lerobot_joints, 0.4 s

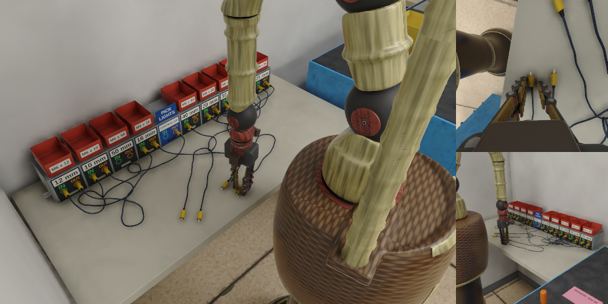R joints 10 21 55 104 -7 -1 -96, 376 -59 21, 0 0 -100, 100 7 0, 26. Torso joints 422. Base. Camera -44 602 883, 43 -60 -68, -82 -57 -2
{"j1.pos": 9.9, "j2.pos": 21.0, "j3.pos": 55.5, "j4.pos": 104.0, "j5.pos": -7.3, "j6.pos": -0.8, "j7.pos": -96.3, "grip.pos": 20, "t1.pos": 421.7, "forward.pos": 0.0, "left.pos": 0.0, "turn_left.pos": 0.0}

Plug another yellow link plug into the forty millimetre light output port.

{"j1.pos": 9.8, "j2.pos": 20.9, "j3.pos": 56.0, "j4.pos": 103.6, "j5.pos": -7.2, "j6.pos": -0.9, "j7.pos": -96.3, "grip.pos": 0, "t1.pos": 421.8, "forward.pos": 0.0, "left.pos": 0.0, "turn_left.pos": 0.0}
